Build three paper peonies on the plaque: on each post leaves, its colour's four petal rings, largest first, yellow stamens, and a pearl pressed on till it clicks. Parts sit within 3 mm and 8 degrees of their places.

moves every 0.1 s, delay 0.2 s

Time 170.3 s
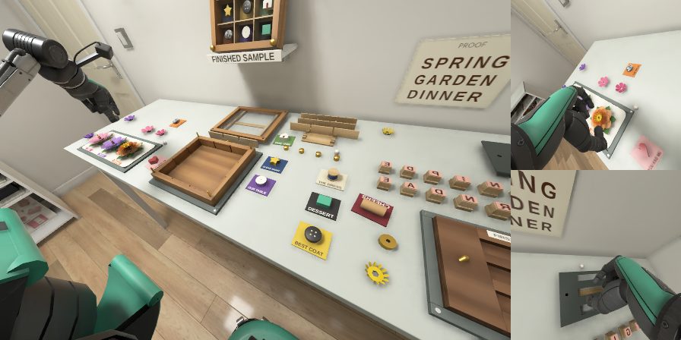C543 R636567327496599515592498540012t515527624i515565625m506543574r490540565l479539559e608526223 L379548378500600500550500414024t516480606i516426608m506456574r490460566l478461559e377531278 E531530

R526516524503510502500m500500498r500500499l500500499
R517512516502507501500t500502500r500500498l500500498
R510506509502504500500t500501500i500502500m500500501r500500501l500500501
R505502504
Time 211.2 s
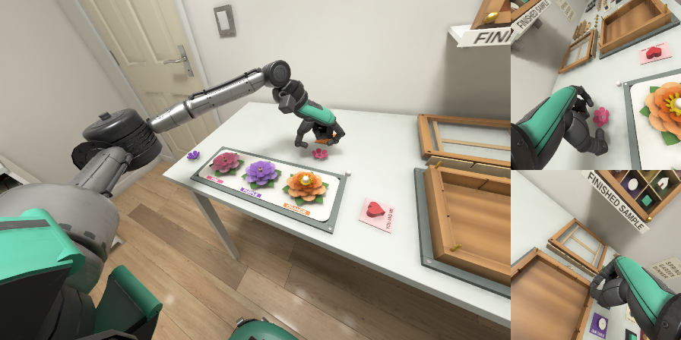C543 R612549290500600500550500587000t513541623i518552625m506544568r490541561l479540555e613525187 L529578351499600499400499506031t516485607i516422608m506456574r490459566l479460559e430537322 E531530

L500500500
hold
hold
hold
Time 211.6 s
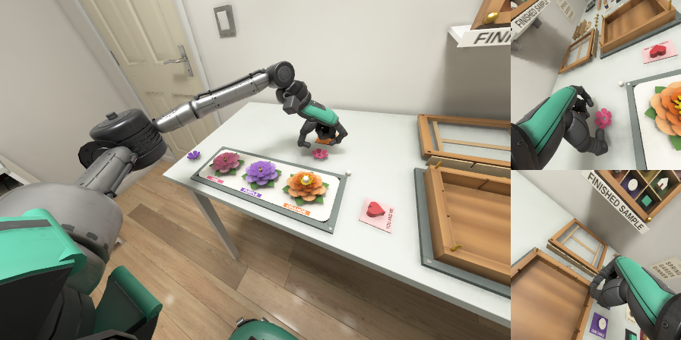C543 R612548290500600500550500587000t513541623i518552625m506544568r490541561l479540555e613525187 L530579352500600500400500506031t516485607i516422608m506456574r490459566l479460559e430537322 E531530

L501508500t500499500i500501500
L503516500500501500500t500497500i500502499m500500498r500500498l500500499
Ri500497499 L502518499t500499500i500501500m499500500r500501500l500500501
L501514499t500498500i500502500m500500498r500500499l500500499
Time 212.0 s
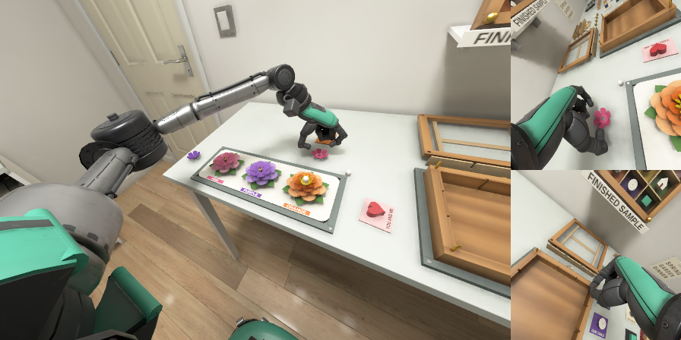C543 R612548290500600500550500587000t513541623i518552625m506544568r490541561l479540555e613525187 L531582352500600500400500507030t516484607i516422608m506456574r490459565l479460559e430538323 E531530

L500508500t499501500i500501499m500500501r500500501l501500501
Lt500500499i500500499
Li500499500
hold
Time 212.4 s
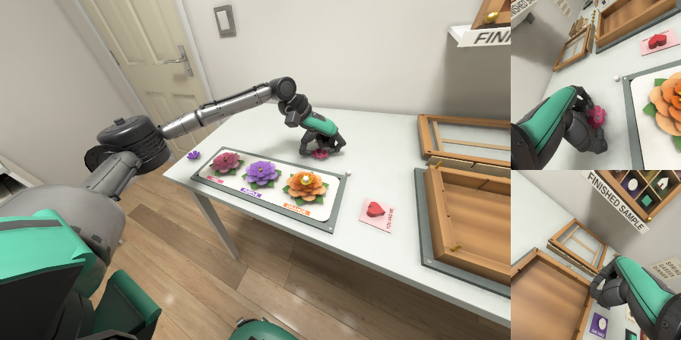C543 R612548290500600500550500587000t513541623i518552625m506544568r490541561l479540555e613525187 L531586352500600500400500507028t516483607i516423607m506456574r490460566l479461560e431540322 E531530

Lt500498500i500503501
Lt501492500i501509500
Li500504500
Lt500497499i500502499m500500498r500500499l500500499
L499498500t500499499i500500499m500500497r500500497l500500497
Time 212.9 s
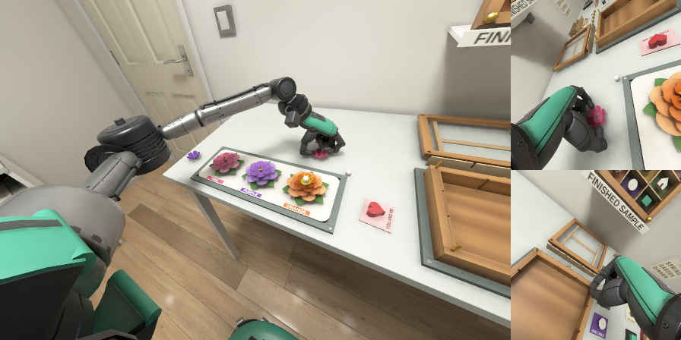C543 R612548290500600500550500587000t513541623i518552625m506544568r490541561l479540555e613525187 L531586352500600500400500507020t517478607i517429608m506456574r490460566l479460560e431540322 E531530

L495491500500499500500i500502499m500500497
L488483500500497500500t500499500m500500497r500500497
L473480500500493500500i500502500m500500497r500499498l500500498e473488494
L460481500500490500500t500498500r500499498
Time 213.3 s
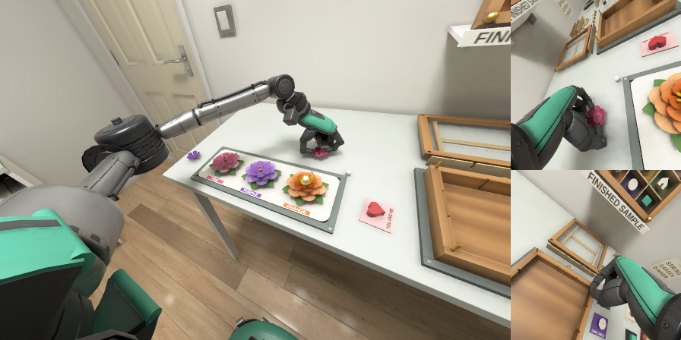C543 R612548290500600500550500587000t513541623i518552625m506544568r490541561l479540555e613525187 L529582352500600500400500505020t517477606i517429607m506456571r490460563l479460557e428539322 E531530

L453483500500488500500i500502500
L452484500500488500500
L452486500499488501500t500498499
L452488500499488501500i500503499
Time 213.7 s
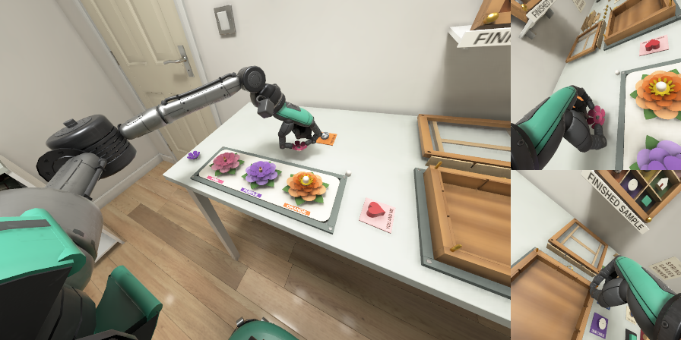C543 R612548290500600500550500587000t513541623i518552625m506544568r490541561l479540555e613525187 L510575352501600501401501489019t517477606i517429608m506456568r490459561l479460555e410535316 E531530

L451489501499487500500
L450491501500487500500
L450492501500488501500
L451494500499488501500
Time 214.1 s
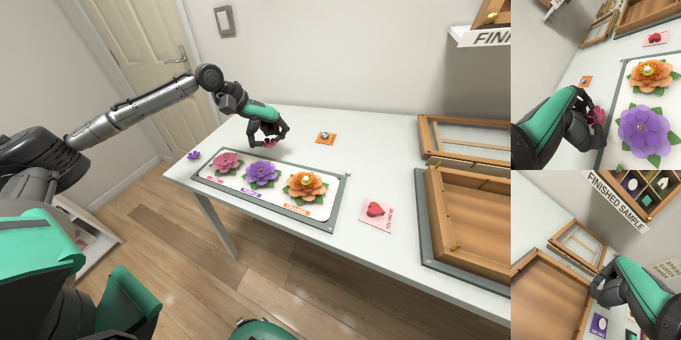C543 R612549290500600500550500587000t513541623i518552625m506544568r490541561l479540555e613525187 L489570352501600500405501470019t517477606i517429608m506456568r490459561l479460555e394533304 E531530

L452496500499488500500
L454497501500488500500
L464499501500491500500
L476500500500494501500e490502485
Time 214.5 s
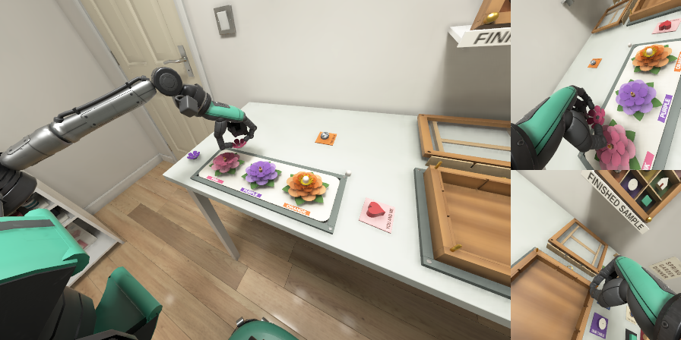C543 R612548290500600500550500587000t513541623i518552625m506544568r490541561l479540555e613525187 L469568352500600500412501453019t517477606i517429608m506456568r490459561l479460555e382531289 E531530

L487500500499497501500
L494499501500498500500
L498500500500499500500
hold
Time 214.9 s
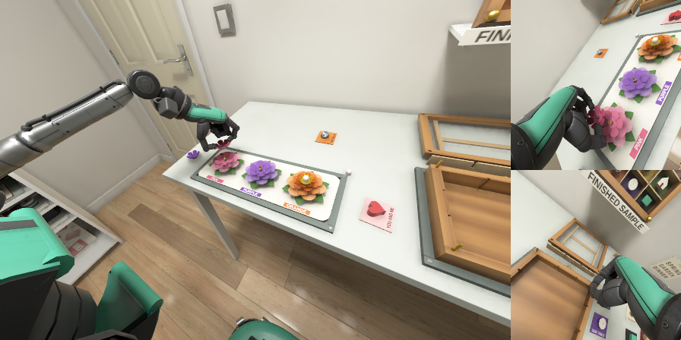C543 R612548290500600500550500587000t513541623i518552625m506544568r490541561l479540555e613525187 L462568352500600500415500448019t517477606i517429608m506456568r490459561l479460555e379531284 E531530

hold
hold
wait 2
L500499500
hold
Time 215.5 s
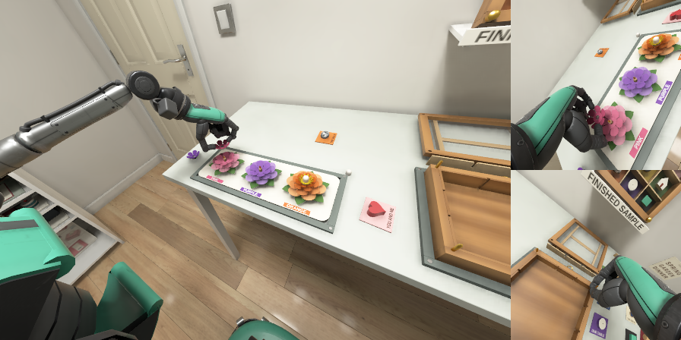C543 R612548290500600500550500587000t513541623i518552625m506544568r490541561l479540555e613525187 L462568352500600500415500448019t517477606i517429608m506456568r490459561l479460555e379531284 E531530

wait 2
L499502497
L499504493500501499500
L499507492
L499508494499501499500
L499508496
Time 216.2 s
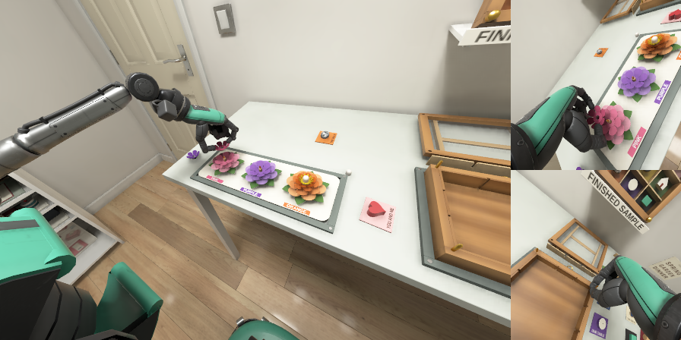C543 R612548290500600500550500587000t513541623i518552625m506544568r490541561l479540555e613525187 L461569351501600500415500448019t517477606i517429608m506456568r490459561l479460555e379531283 E531530

L500508498
L500509499
L500510500
L500509500
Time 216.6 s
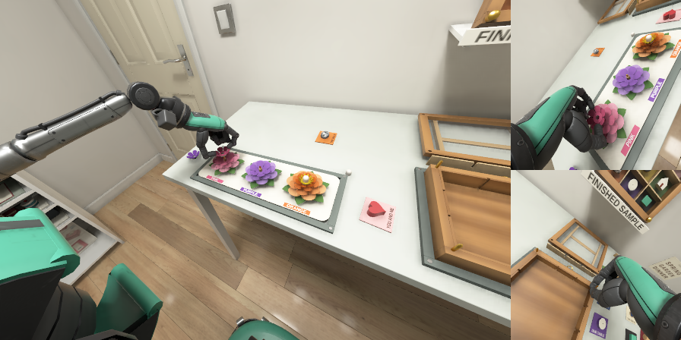C543 R612548290500600500550500587000t513541623i518552625m506544568r490541561l479540555e613525187 L461573349501600499414501449019t517477606i517429608m506456568r490459561l479460555e378531281 E531530

L500508500
L500505500
Rt501503499
hold
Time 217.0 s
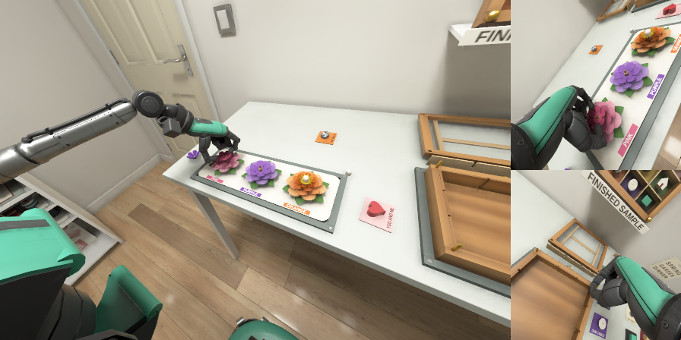C543 R612548290500600500550500587000t513541623i518552625m506544568r490541561l479540555e613525187 L461577349501600499414501449019t517477606i517429608m506456568r490459561l479460555e378531281 E531530

hold
Lt500499500i500501499
L500498500t499500500i500501500
Lt500501500i500499500
L499497500t500502500i500498500
L496492501500498500500t500503500i500497500
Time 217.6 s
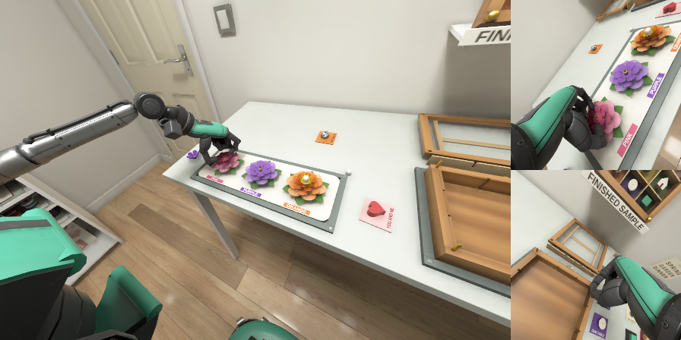C543 R612548290500600500550500587000t513541623i518552625m506544568r490541561l479540555e613525187 L461577349501600499414501449019t516477606i517429608m506456568r490459561l479460555e378531281 E531530

L491486504500496500500t499505500i499495500m500500502r500500502l500500501
L479489512500491500500m500500504r500501503l500500502
L467495519500485500500t500503500m500500504l500501502
L460501522500481501500i500499500m500500503r500500502l500501502
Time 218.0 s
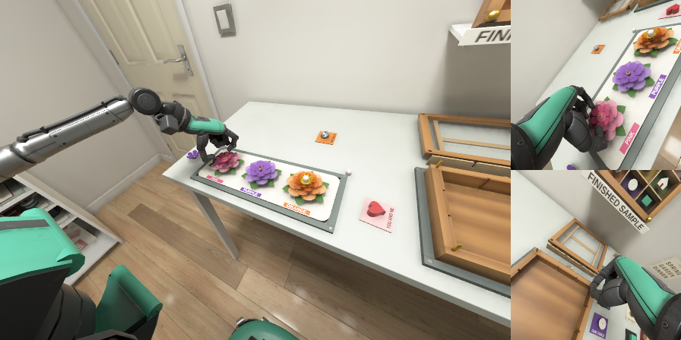C543 R612548290500600500550500587000t513541623i518552625m506544568r490541561l479540555e613525187 L458573350501600499416501445026t516481606i516425608m506456569r490459562l479460556e377530279 E531530

L458504523500481501500m500500502r500500502l500500502
L458508523500481501500e496502490
L460511522500482501500m500500501
L468510518501485501500
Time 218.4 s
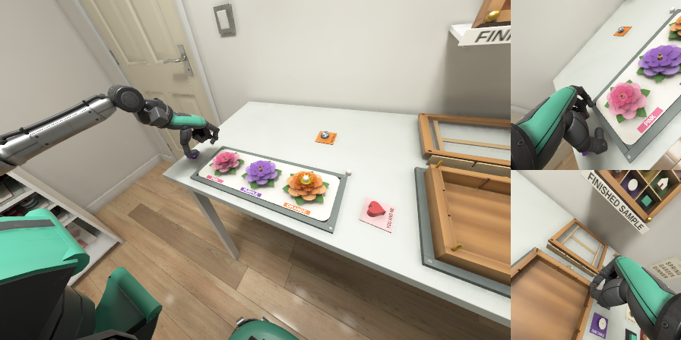C543 R612548290500600500550500587000t513541623i518552625m506544568r490541561l479540555e613525187 L441574360501600499434500425028t516483607i516423608m506456573r491460565l478461559e375530274 E531530

L478509512501489501500
L488505507l501500501
L495502503500498500500
L499501501500499500500
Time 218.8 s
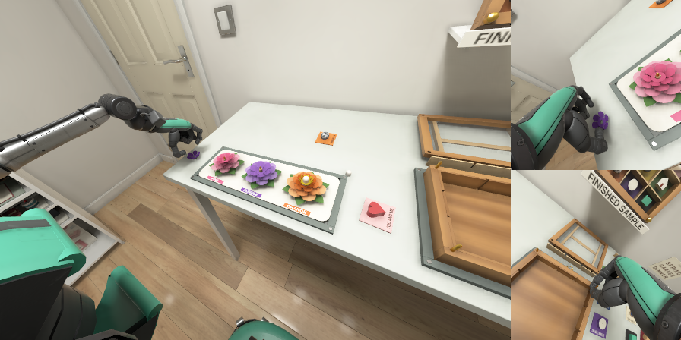C543 R612548290500600500550500587000t513541623i518552625m506544568r490541561l479540555e613525187 L429578367500600500450500414028t516483607i516423608m506456574r491460565l478461559e375530273 E531530

L500500500
hold
hold
hold
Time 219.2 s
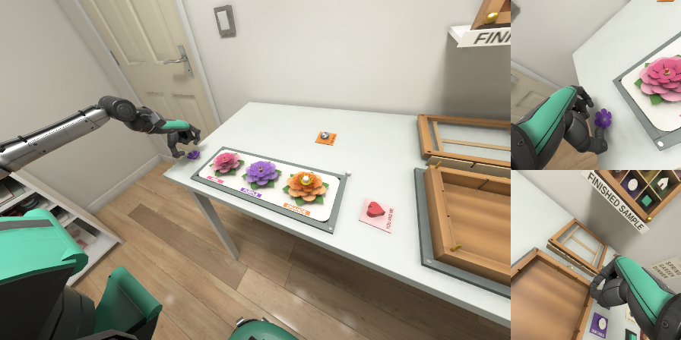C543 R612548290500600500550500587000t513541623i518552625m506544568r490541561l479540555e613525187 L429579367500600500451500413028t516483607i516423608m506456574r491460566l479461560e375530273 E531530

Ri501498499 L500508500500501500500
L500516501
L500518501
L500514500
L500507500
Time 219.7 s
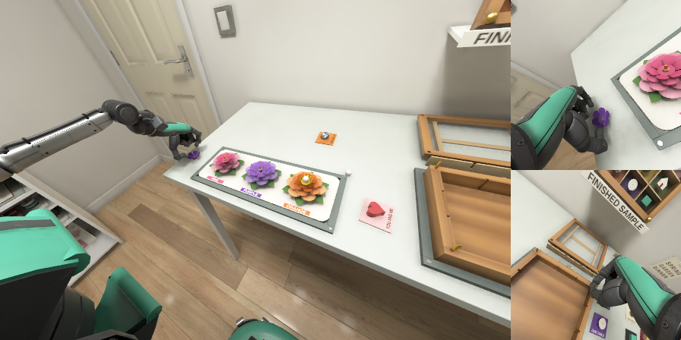C543 R612548290500600500550500587000t514542623i519552625m506544568r490541561l479540555e613525187 L429583368500600500450500413028t516483607i516423608m506456574r491460566l479461560e375530274 E531530

hold
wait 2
L499500500t501494500i501506500
Ri500497499 Lt501489500i501511500
Lt500498499i500502499m500500499l500500499
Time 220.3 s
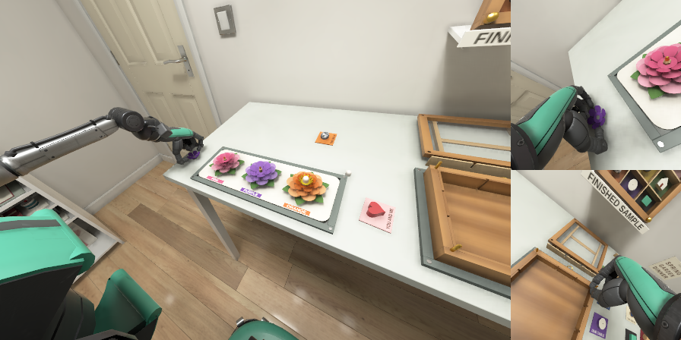C543 R612548290500600500550500587000t514542623i519552625m506544568r490541561l479540555e613525187 L429586368500600500450500413028t516483607i516423608m506456574r491460566l479461560e375530274 E531530

Lt500503500i500501500m500500501
Lt500502499i501502499m500500499
Lm500500497r499500498l500500498
L503494498500501500500t500499500r500500497l500500497
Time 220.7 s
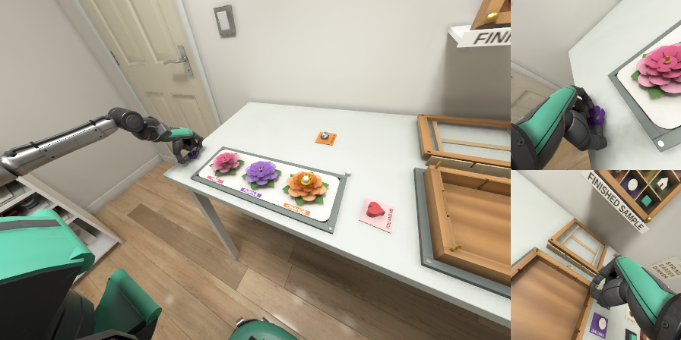C543 R612548290500600500550500587000t514542623i519552625m506544568r490541561l479540555e613525187 L428586368500600500450500413022t517480606i517428607m506456574r491460565l479461559e375530274 E531530

L510484495500503500500t500498500i500502500m500500497
L521476489500505500500t500498500i500502500m500500497r500499497l500499498
L534474482500508500500i500503500
L542476478500510500500t500498499i500503499
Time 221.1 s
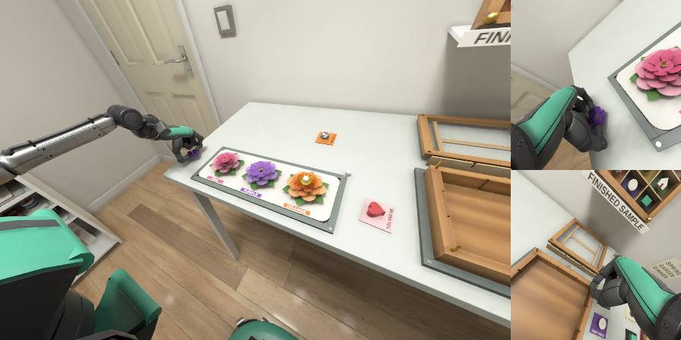C543 R612548290500600500550500587000t514542623i519552625m506544568r490541561l479540555e613525187 L431582366500600500448500415020t517479606i517431607m506456570r490460563l479461556e375530274 E531530

L546478477500511500500
L547483476500512500500e506503515
L549490475500512500500e508505519
L550495475499512500500
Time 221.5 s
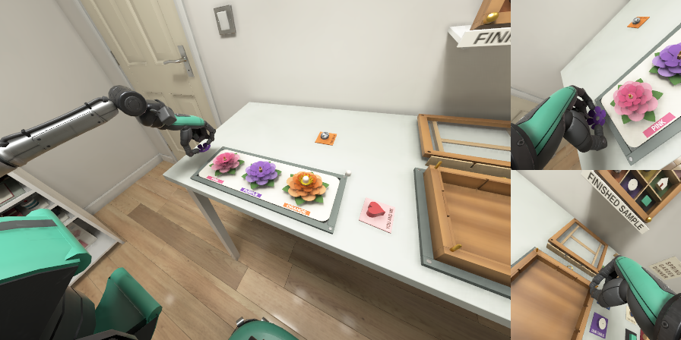C543 R612548290500600500550500587000t514542623i519552625m506544568r490541561l479540555e613525187 L449572357500600501436500423020t517478606i517430608m506456569r490459561l478460555e377530278 E531530

L550495475499512500500
L549497475500512500500
L549497476500512499500
L543498479500510499500
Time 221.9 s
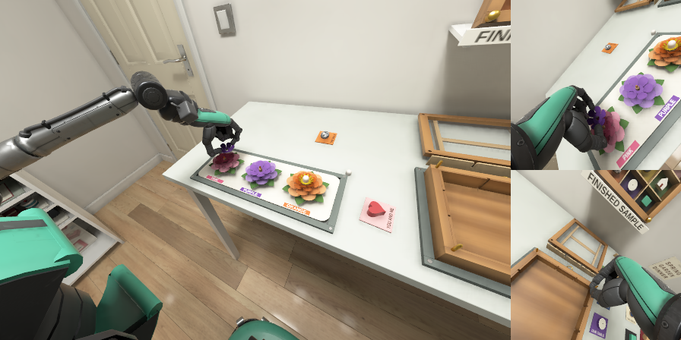C543 R612548290500600500550500587000t514542623i519552625m506544568r490541561l479540555e613525187 L471569347499600500423499436020t517478606i517430608m506456569r490459561l478460555e382531288 E531530

L531499484500507500500
L519500490500505500500
L509500495
L503500498
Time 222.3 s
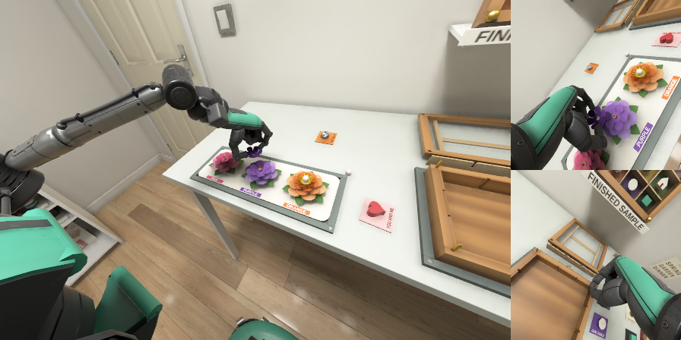C543 R612548290500600500550500587000t514542623i519552625m506544568r490541561l479540555e613525187 L487568339499600500415500447020t517478606i517430608m506456569r490459561l478460555e388532297 E531530

Ri500496499
L500499500
hold
hold
hold
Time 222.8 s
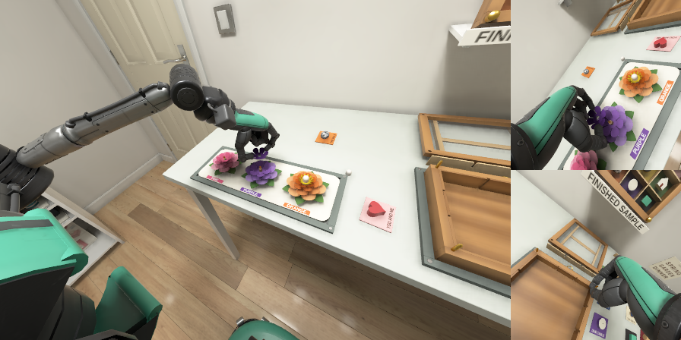C543 R612548290500600500550500587000t514542623i519552625m506544568r490541561l479540555e613525187 L488568338500600500415500448020t517478606i517430608m506456569r490459561l478460555e388532298 E531530

hold
Ri500497499
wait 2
L499502496498501498500
L498504493496501496500
L497506492496501495500
L498507493497501496500
L499508496
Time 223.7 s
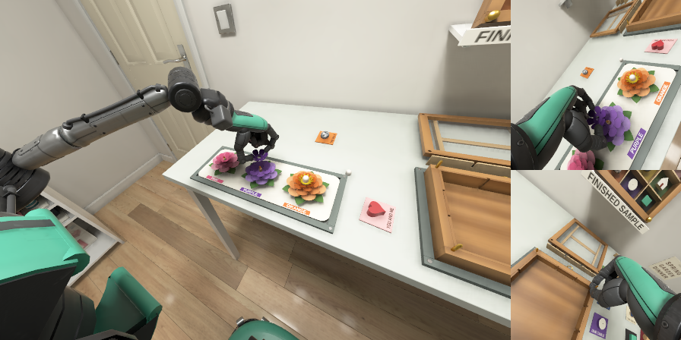C543 R612548290500600500550500587000t514542623i519552625m506544568r490541561l479540555e613525187 L488569336504600497414501449020t517478606i517430608m506456569r490459561l478460555e386532295 E531530

L500508498499500499500
L500509499
L499509499
L500509500
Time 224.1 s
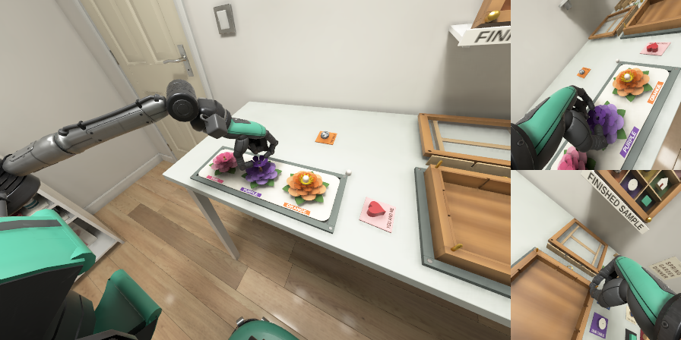C543 R612548290500600500550500587000t514542623i519552625m506544568r490541561l479540555e613525187 L488573334507600494414503449020t517478606i517430608m506456569r490459561l478460555e385532293 E531530

L500508500
L500505500
hold
hold
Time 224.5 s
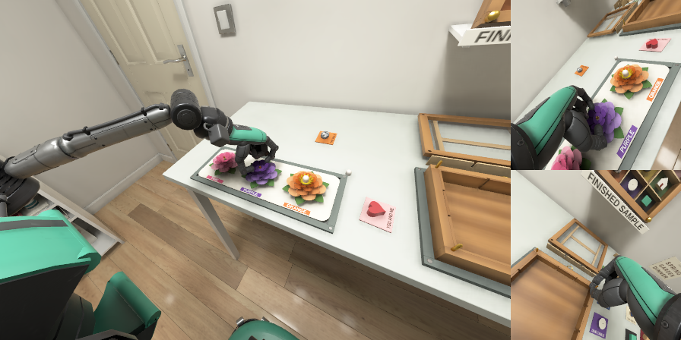C543 R612548290500600500550500587000t514542623i519552625m506544568r490541561l479540555e613525187 L488577334507600494414503449020t517478606i517430608m506456569r490459561l478460555e385532293 E531530

hold
Lt499499500i500502499
L500499500t500501500i500501500
L500498500i500499500
L500496499t500502500i500498500
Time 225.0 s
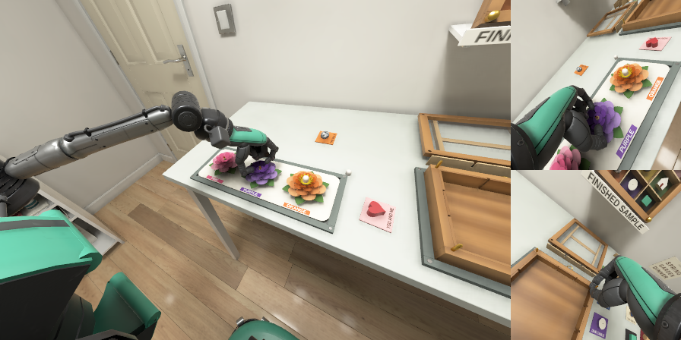C543 R612548290500600500550500587000t514542623i519552625m506544568r490541561l479540555e613525187 L488577334507600494414503449020t517478606i517430608m506456569r490459561l478460555e385532293 E531530

L503488496t500503500i500497500
L508479490501500501500t499504500i499495500m500500502r500500501l500500501
L518475480503500503500t499502500m500500504r500500502l500500502
L526477472504500505500m500500504
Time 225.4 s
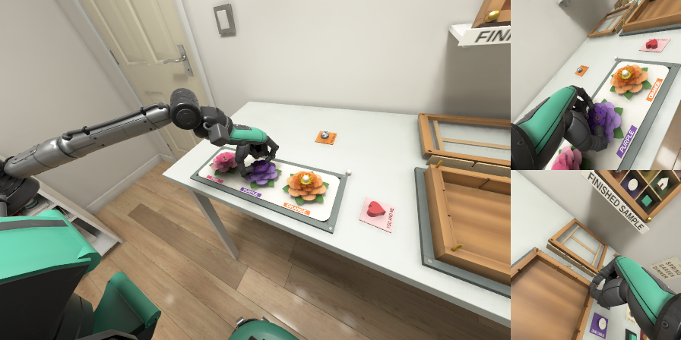C543 R612548290500600500550500587000t514542623i519552625m506544568r490541561l479540555e613525187 L489573333506600495414503449023t517481606i517428608m506456569r490459561l478460555e386532294 E531530

L526483473503500504500m500500503r500500502l500500502e523497525
L519489480502500503500m500500502r500500502e519496519
L509495489r500500502e511498510
L503499496l500501501e503498503
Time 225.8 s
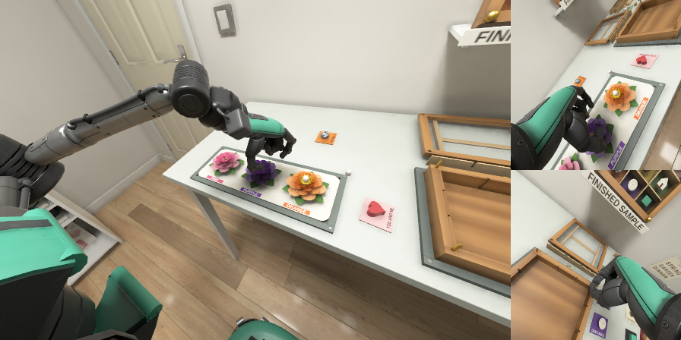C543 R612548290500600500550500587000t514542623i519552625m506544568r490541561l479540555e613525187 L498565323501600499414500449026t516482606i516424608m506456573r490459564l478460558e393531303 E531530

Lr500501501e500499500
Lr500501501
Ll501501501
hold
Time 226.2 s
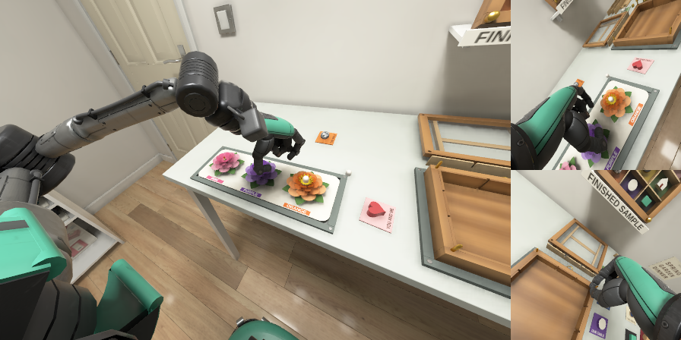C543 R612548290500600500550500587000t514542623i519552625m506544568r490541561l479540555e613525187 L500564322500600500414500449027t516482606i516424608m506456574r490459565l478461559e395531304 E531530

B501496500
B502489500
B503481500
B504473500
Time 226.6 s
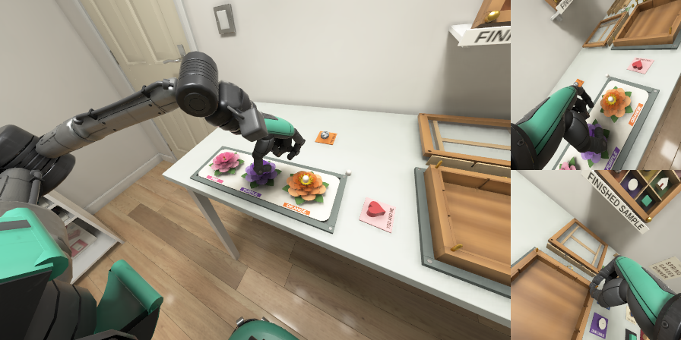C543 R612548290501600500550500587000t514542623i519552625m506544568r490541561l479540555e615525186 L500564322500600500414500449027t516482606i516424608m506456574r490460566l479461560e396531304 E531530

B505465500
B507458500
L501499499 B508452500
B509446500
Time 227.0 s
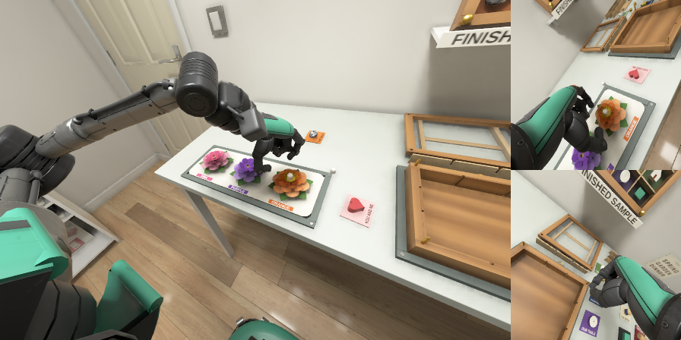C543 R612548290500600500550500587000t514542623i519552625m506544568r490541561l479540555e616525186 L500564322500600500414500449027t516482606i516424608m506456574r490460566l479461560e397531303 E531530

Ri500498499 B509441500
B510437500
B511434500
B511431500
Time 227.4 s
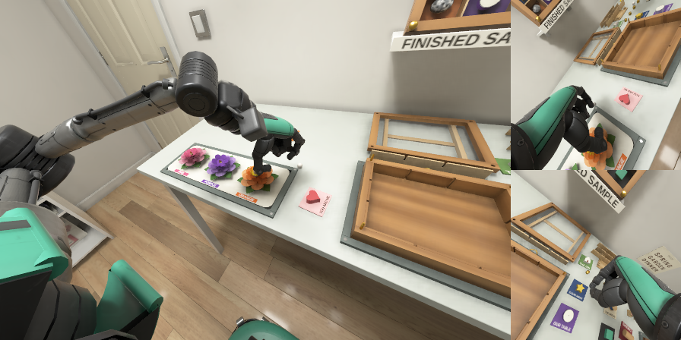C543 R612548290500600500550500587000t514542623i519552625m506544568r490541561l479540555e616525186 L500564321500600500414500449027t516482606i516424608m506456574r490460566l479461560e398531303 E531530

B511429499
B511428499
B512429500
B512430500
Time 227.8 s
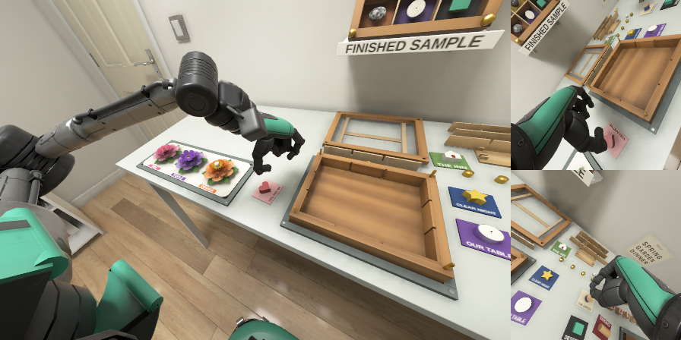C543 R612548290500600500550500587000t514542623i519552625m506544568r490541561l479540555e617525185 L500564321500600500414500449027t516482606i516424608m506456574r490460566l479461560e398531303 E531530

Ri500497499 B511432500
B510435500
B510439500
B509444499
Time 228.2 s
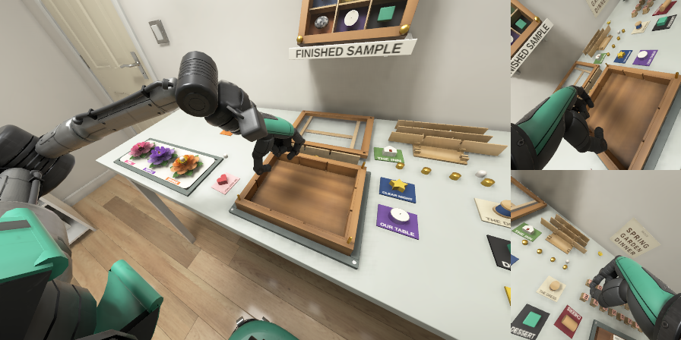C543 R612548290500600500550500587000t514542623i519552625m506544568r490541561l479540555e616525186 L500564321500600500414500449027t516482606i516424608m506456574r490460566l479461560e397531303 E531530

B508450500
B507456500
B506462500
B505469500
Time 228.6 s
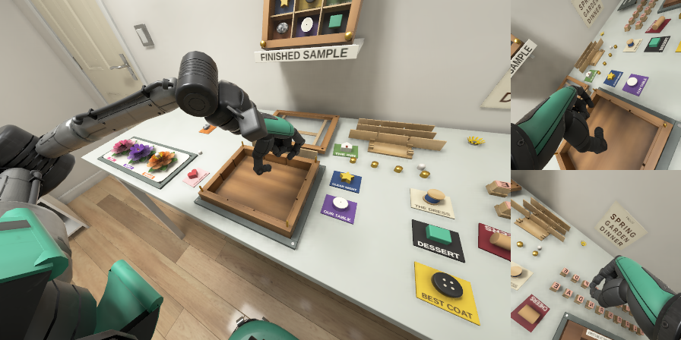C543 R612548290500600500550500587000t514542623i519552625m506544568r490541561l479540555e614525186 L500564322500600500414500449027t516482606i516424608m506456574r490460566l479461560e396531304 E531530

B504477500
B502485500
hold
hold
